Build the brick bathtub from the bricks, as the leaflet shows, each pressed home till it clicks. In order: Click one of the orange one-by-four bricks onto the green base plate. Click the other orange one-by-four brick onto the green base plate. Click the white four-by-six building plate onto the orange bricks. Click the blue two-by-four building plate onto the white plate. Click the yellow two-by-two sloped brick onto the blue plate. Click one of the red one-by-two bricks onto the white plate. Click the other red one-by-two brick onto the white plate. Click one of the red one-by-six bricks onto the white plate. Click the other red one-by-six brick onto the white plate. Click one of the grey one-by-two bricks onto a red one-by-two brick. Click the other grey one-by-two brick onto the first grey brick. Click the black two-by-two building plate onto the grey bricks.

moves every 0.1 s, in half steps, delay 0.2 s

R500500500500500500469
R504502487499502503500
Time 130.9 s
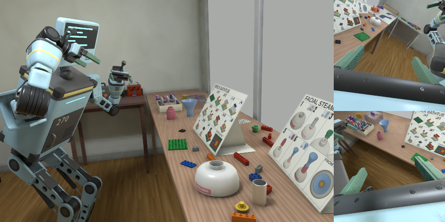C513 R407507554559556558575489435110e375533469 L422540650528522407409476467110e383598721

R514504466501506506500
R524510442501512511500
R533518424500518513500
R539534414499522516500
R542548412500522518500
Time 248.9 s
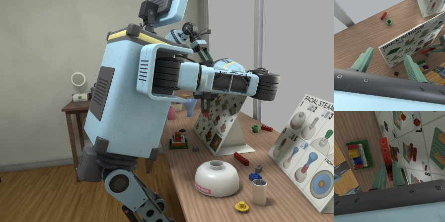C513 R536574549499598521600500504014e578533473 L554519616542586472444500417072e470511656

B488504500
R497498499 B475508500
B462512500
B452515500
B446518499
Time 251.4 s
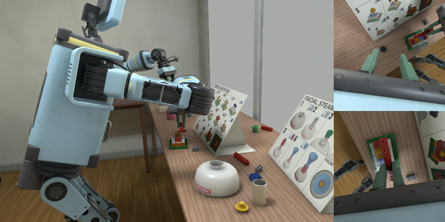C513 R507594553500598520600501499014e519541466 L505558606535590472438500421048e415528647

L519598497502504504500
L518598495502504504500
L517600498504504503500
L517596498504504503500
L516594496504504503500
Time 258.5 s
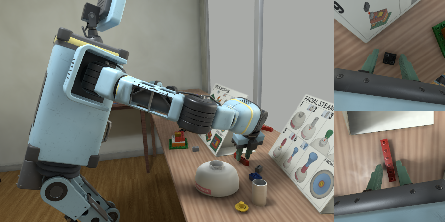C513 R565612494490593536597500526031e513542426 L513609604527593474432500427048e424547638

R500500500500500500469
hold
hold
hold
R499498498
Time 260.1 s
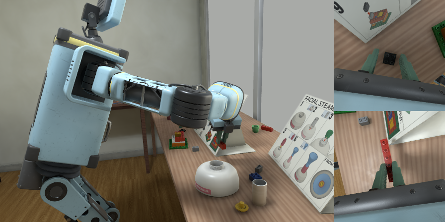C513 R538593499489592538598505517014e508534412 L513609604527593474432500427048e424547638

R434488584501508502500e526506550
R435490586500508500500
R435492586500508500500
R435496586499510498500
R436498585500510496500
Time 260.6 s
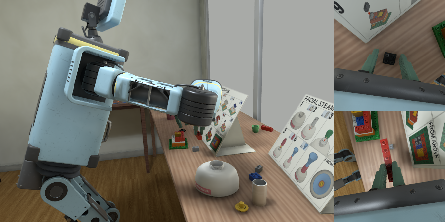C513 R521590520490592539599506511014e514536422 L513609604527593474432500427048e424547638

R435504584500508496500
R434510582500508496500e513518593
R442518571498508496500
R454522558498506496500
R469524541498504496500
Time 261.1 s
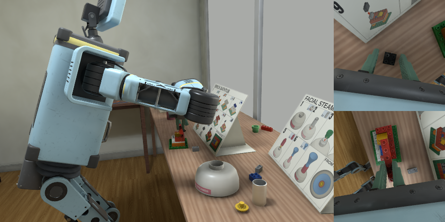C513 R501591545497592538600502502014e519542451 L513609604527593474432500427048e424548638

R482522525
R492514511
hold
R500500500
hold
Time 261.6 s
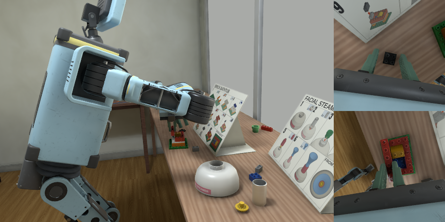C513 R495596553500593537600500499014e518546459 L513609604527593474432500427048e424547638

hold
R499502503
R499506503
R499516503
R501524502
R500526500
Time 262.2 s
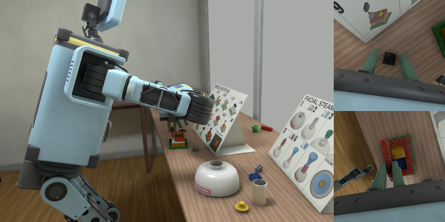C513 R495597554500593537600500499014e518546459 L513609604527593474432500427048e424547638

R499522498
R502516499502502499500
hold
R502502499500500500500
hold
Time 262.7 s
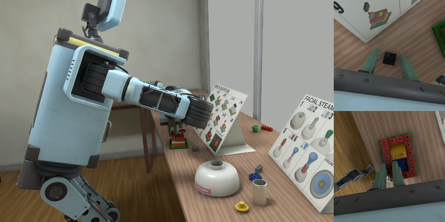C513 R495602554500593538600500498014e516549459 L513609604527593474432500427048e424547638

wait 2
R501504502
R501508502
R501512502
R500514500498500501500
R499520498
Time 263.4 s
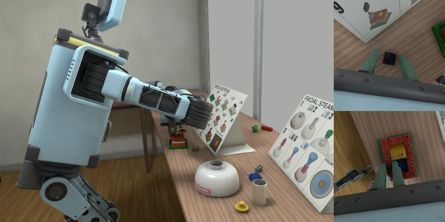C513 R495603554500593538600500499014e516550459 L513609604527593474432500427048e424547638

R499524498
R499526498496500502500
R499532498
hold
hold
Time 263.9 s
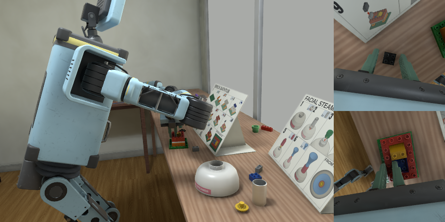C513 R495604554500593537600500499014e516550459 L513609604527593474432500427048e424547638

R499516498
R499502498496500502510
R500500500
R498500501498500501500
hold
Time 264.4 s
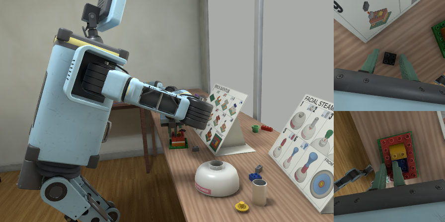C513 R495604554500593537600501499022e516550459 L513609604527593474432499427048e424548638

R499496498
R500484500
R502470499500502500500e507480501
R506464495500510500500e509478495
R513464486502518499523e507482487
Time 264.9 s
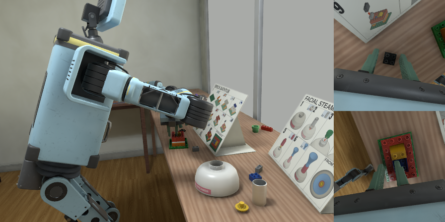C513 R495601554500593536600501499024e516550460 L513609604527593474432500427048e424547638

R521462475502526499500
R530458466502534499500
R537464458500536500500
R540468456502536499500
R544476454502536499500
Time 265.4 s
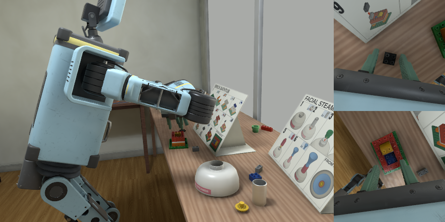C513 R502590547510593536596500472047e518544453 L513609604527593474432500427048e424547638

R545482452502536499500
R546488451502536499500
R546492451500536500500
R548496450500538500500
R546496451501536497500e496488462
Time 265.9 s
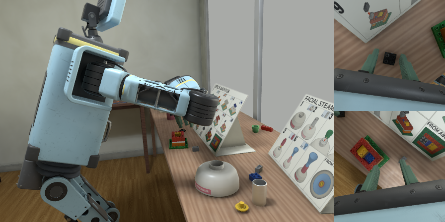C513 R513585535522592533583500444047e518542443 L513609604527593474432500427048e424547638

R546500451501536497500
R546502451501536497500
R548504450499536498500
R549504452500536500500
R547506453502536499500
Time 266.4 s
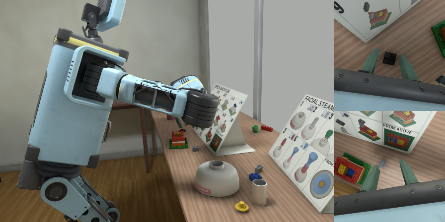C513 R526585521533591524559500419047e516540432 L513609604527593474432500427048e424547638

R546508451501536497500
R546510451501536497500
R547510453501536497500
R547512453499538498500e494494485
R547512453499538498500
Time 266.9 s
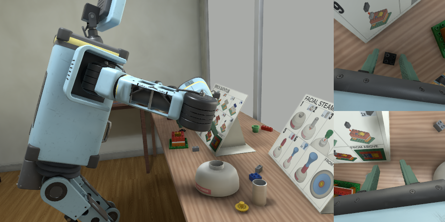C513 R541587507541591510524500403047e513540424 L513609604527593474432500427048e424547638

R546514454501536497500
R545518452499536498500
R547516453499536498500
R546518454501536497500
R543520453501536497500
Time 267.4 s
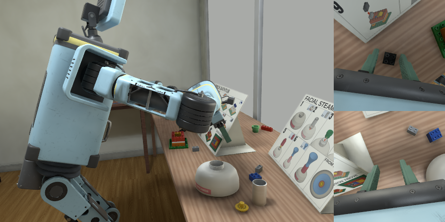C513 R554591494543590495489499401047e512540421 L513609604527593474432500427048e424547637

R544520454499536498500
R544522454499536498500
R542526455499536498500
R542528455498536496500
R539530459498536496500e506506515
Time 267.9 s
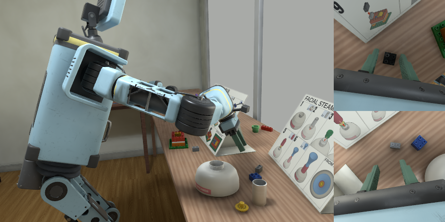C513 R564597482541589481459500409047e511542422 L513609604527593474432500427048e424547637

R533530464499532498500
R528526472501526497500
R519524481501518497500
R513520486499512498500
R505510493
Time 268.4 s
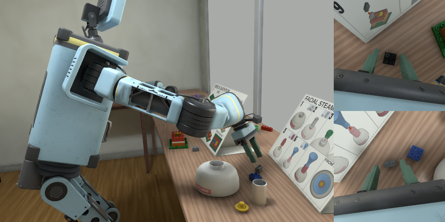C513 R574605472535588469433500426047e512545426 L513609604527593474432500427048e424547638

hold
R500500500
hold
R500502500
R501508502
R503514501499498503500
R503520501
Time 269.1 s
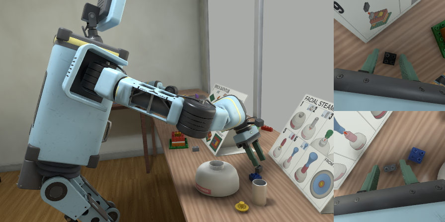C513 R575607471535588468432500427047e512546427 L513609604527593474432500427048e424547638

R503524501
R500520500
R500512500
R500506500
hold
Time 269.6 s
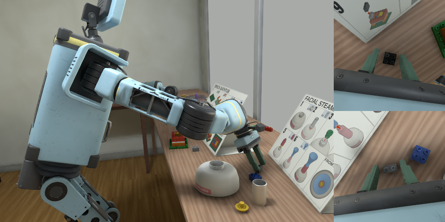C513 R575612471534588468432499427047e512547428 L513609604527593474432500427048e424547638

hold
R500500500500500500460
R500500500500500500460
R500500500500500500460
R500500500500500500467
hold
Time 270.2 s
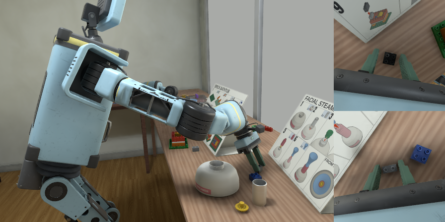C513 R575613471534588468432499427031e512548428 L513609604527593474432500427048e424547638

hold
R497490504
R491472509500498500500
R484462517500490500500
R475462525500478500500
R469468532500470500500
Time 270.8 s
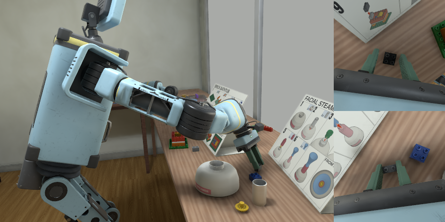C513 R575610472534588468433499426030e512547428 L513609604527593474432500427048e424547638

R465470536500466500500
R462472540500462500500
R461476541500462500500
R461478541500462500500
R460480544501462502500
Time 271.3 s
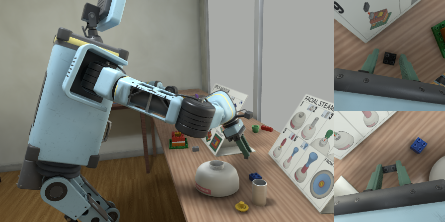C513 R566601481542588479456500410030e511544423 L513609604527593474432500427048e424547638

R458482545501462502500e502488495
R457482543500462500500e503488496
R459484542500464500500e502492499
R460486544500464500500
R456486546500462500500
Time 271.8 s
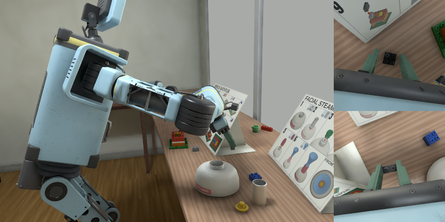C513 R554595493547588496491500400030e511541420 L513609604527593474432500427048e424547638

R456488546500462500500
R458490545501462502500
R458490545501462502500
R458490545500462500500
R456492546500462500500
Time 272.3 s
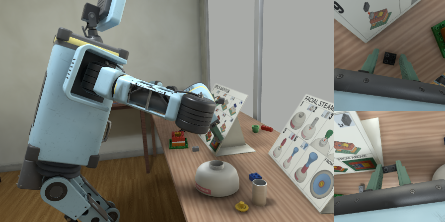C513 R543591505545588512527500404030e512541421 L513609604527593474432500427048e424547638

R456494546500462500500
R458494545500462500500e508494516
R458494545500462500500
R458496545500462500500
R456498546501462502500
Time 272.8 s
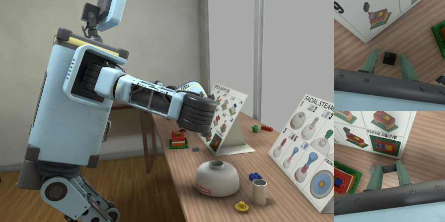C513 R530589519537588529562500422030e514540426 L513609604527593474432500427048e424547638

R456498546501462502500
R456500546500462500500
R458502545500464500500
R456504546500464500500e510500531
R457506543500462500500e510498533
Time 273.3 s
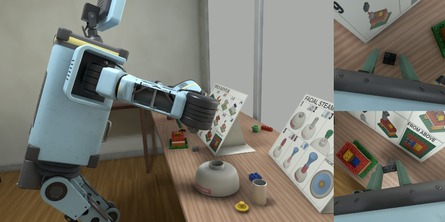C513 R517589531524588540586500449030e516542433 L513609604527593474432500427048e424547637

R457510543500462500500e509502534
R458512545501462502500
R461516541501464502500
R468520533500470500500
R476522524500476500500
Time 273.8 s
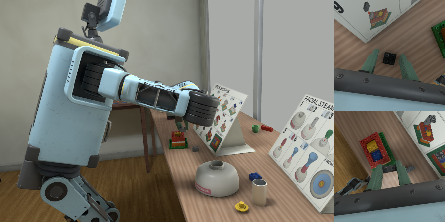C513 R507590542510588546598500479030e518542441 L513609604527593474432500427048e424547638

R485524515500484500500
R494518505500492500500
R498508501
R500502500
hold
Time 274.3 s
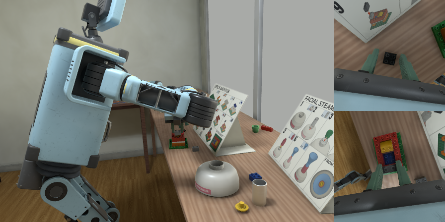C513 R501596548500588547600501499030e518545446 L513609604527593474432500427048e424547638

hold
R501504502
R500510504
R500510504
R501506502
hold
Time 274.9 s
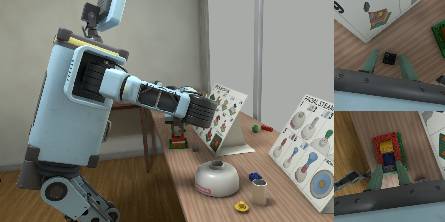C513 R501598548500588547600501499030e517546447 L513609604527593474432500427048e424547638

hold
hold
R499500498499502498500
hold
R499500498500500500500
R500500500
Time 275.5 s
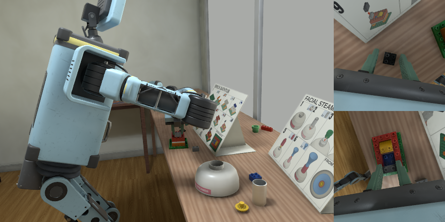C513 R501598548501588547600500498030e517546447 L513609604527593474432500427048e424547638

hold
hold
R500504500
R500508500
R500510500
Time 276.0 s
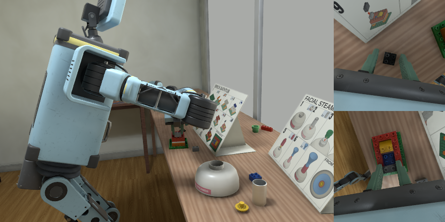C513 R501598548501588547600500498030e517546447 L513609604527593474432500427048e424547638

R500512500
R500512500
R500514500
R500516500
hold
hold
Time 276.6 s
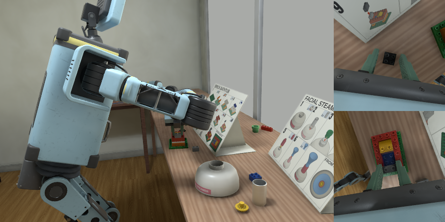C513 R501599549501588547600500498030e517547447 L513609604527593474432500427048e424547638

R500508500
R500500500497500499510
R500498500497500499509
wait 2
R500496500
R500484500
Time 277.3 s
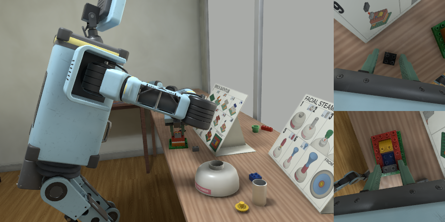C513 R501599548501589546600500498039e517547447 L513609604527593474432500427048e424547638

R502470499501500502500
R506462490502498504500e509474486
R516466478502496504508e506470472
R531480464502494504500
R543494453500492504500
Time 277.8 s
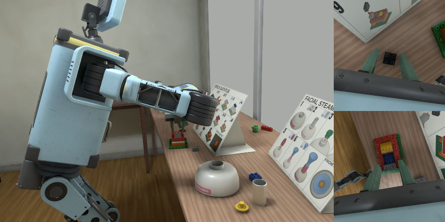C513 R502593547499588547600501499040e518544446 L513609604527593474432499427048e424548638

R553522450495490503500
R559542458493490499500
R553556468489492497500
R543558478488494495500
R528550490490496494500
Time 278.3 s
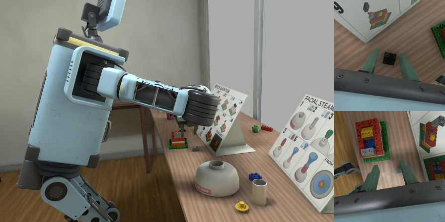C513 R516599535494590543600502508047e517541434 L513609604527593474432500427048e424547638

R518534495493498495500
R508518498
R502506499
hold
hold
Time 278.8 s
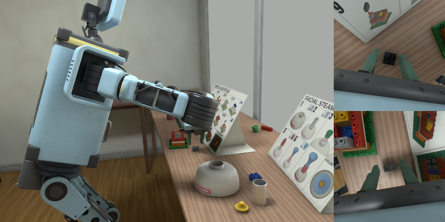C513 R521607533496593538600500510047e516543436 L513609604527593474432500427048e424547638

R499506498
R496514497500498500500
R496522497
R499522498500498500500
R500520500
R500514500
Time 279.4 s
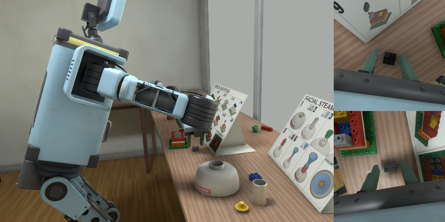C513 R520610533496593538599500511047e516544436 L513609604527593474432500427048e424547638

hold
hold
R500500500500500500460
R500500500500500500460
R500500500500500500460
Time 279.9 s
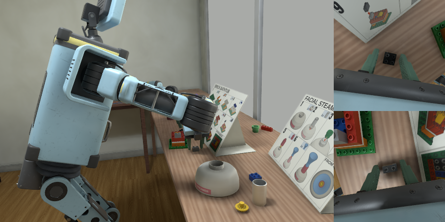C513 R520613533496593538599500511047e515545437 L513609604527593474432500427048e424547638

R500500500500500500469
R500496500
R496482502
R492462502e507478496
R481442503502504499500e509470491
